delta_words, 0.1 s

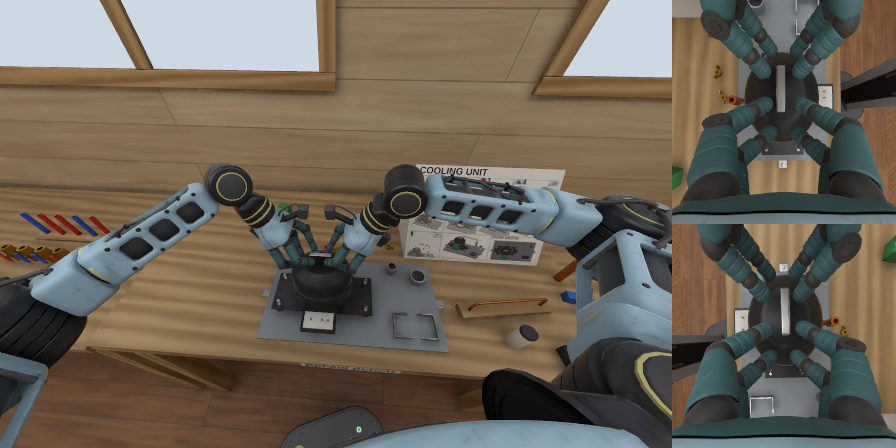R 1 414 297, -49 87 4, 9 1 100, 22, tips 18 -18 130, 19 20 131, -19 15 130, -19 -16 131. L -71 414 301, 50 87 -4, -8 0 -100, 21, tips 18 18 130, 19 -19 131, -19 -16 131, -19 15 130. Base. Camera 617, 0 72 70, 100 0 0

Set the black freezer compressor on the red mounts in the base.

R right 39 up 18 away 6 tipnear 1 cw 2 tipright 3 open 13t500493501i500505500m500510500r500491500 L left 38 up 20 near 10 cw 3 tipleft 1 open 17t500509500i500491500m500488500r500513501 B500500500
